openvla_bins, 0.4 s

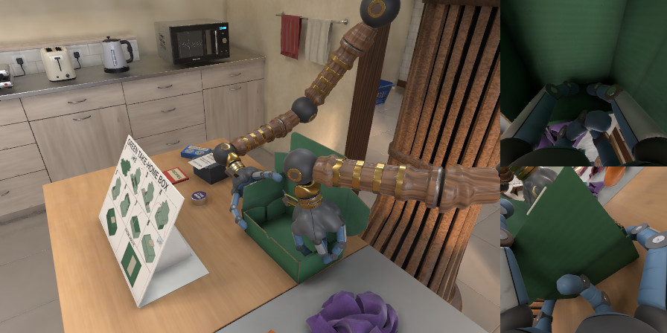R 63 142 1026, 55 66 -51, -19 69 70, 94, tips 0 -141 158, 98 8 175, 0 -28 110, -85 -1 180. L 203 240 866, 30 85 42, 19 -49 85, 0, tips 0 23 183, 26 -1 183, -1 27 107, 1 -15 166. Base. Camera 1487, -1 -87 -50

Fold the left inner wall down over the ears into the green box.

128 128 128 128 128 128 122 128 128 128 128 128 128 128 128 128 128 128 128 126 120 129 166 116 147 0 128 141 134 127 128 127 125 129 126 128 128 128 128 128 128
